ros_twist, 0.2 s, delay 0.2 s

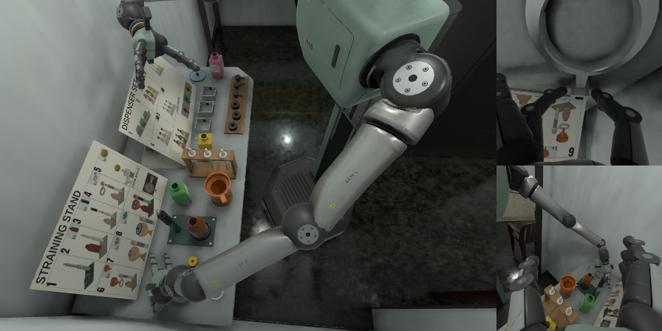R 510 -120 1296, -18 98 -11, 92 21 33, 126, tips 0 -75 145, 23 74 147, 0 74 147, -23 74 147. L 798 291 871, 55 -17 -82, 31 95 0, 37, tips 0 28 146, 23 -103 129, 0 -26 147, -23 -102 129. Base. Camera 500 471 1794, -13 -45 -88, -92 38 -6

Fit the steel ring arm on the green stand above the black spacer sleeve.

right_twist: {linear: {x: 0.000, y: 0.000, z: 0.000}, angular: {x: 0.00, y: 0.00, z: 0.00}}
right_gripper: {position: 0.126}
right_thumb: {thumb_x: 0.000, thumb_y: 0.000, thumb_z: 0.000}
right_index: {index_x: 0.000, index_y: 0.000, index_z: 0.000}
right_middle: {middle_x: 0.000, middle_y: 0.000, middle_z: 0.000}
right_ring: {ring_x: 0.000, ring_y: 0.000, ring_z: 0.000}
left_twist: {linear: {x: 0.002, y: 0.003, z: -0.002}, angular: {x: 0.00, y: 0.00, z: 0.00}}
left_gripper: {position: 0.017}
left_thumb: {thumb_x: 0.000, thumb_y: -0.033, thumb_z: 0.000}
left_index: {index_x: 0.000, index_y: 0.000, index_z: 0.000}
left_middle: {middle_x: 0.000, middle_y: 0.037, middle_z: 0.000}
left_ring: {ring_x: 0.000, ring_y: 0.000, ring_z: 0.000}
cmd_vel: {linear: {x: 0.000, y: 0.000}, angular: {z: 0.00}}
